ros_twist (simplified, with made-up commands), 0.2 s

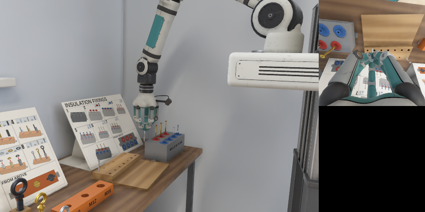R 524 -148 168, 1 1 -100, 81 59 1, 0, tips 0 -8 144, 6 -3 144, 4 6 143, -4 6 144, -8 -2 144. Base. Camera 99 858 432, 34 -93 -15, -94 -35 3

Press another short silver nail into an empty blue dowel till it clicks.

twist: {linear: {x: -0.128, y: -0.199, z: 0.000}, angular: {x: -0.02, y: 0.03, z: -0.04}}
gripper: {position: 0.000}
thumb: {thumb_x: 0.000, thumb_y: 0.000, thumb_z: 0.000}
index: {index_x: -0.005, index_y: -0.003, index_z: -0.001}
middle: {middle_x: -0.001, middle_y: 0.005, middle_z: 0.004}
ring: {ring_x: -0.005, ring_y: -0.001, ring_z: 0.000}
little: {little_x: 0.000, little_y: 0.000, little_z: 0.000}
cmd_vel: {linear: {x: 0.000, y: 0.000}, angular: {z: 0.00}}
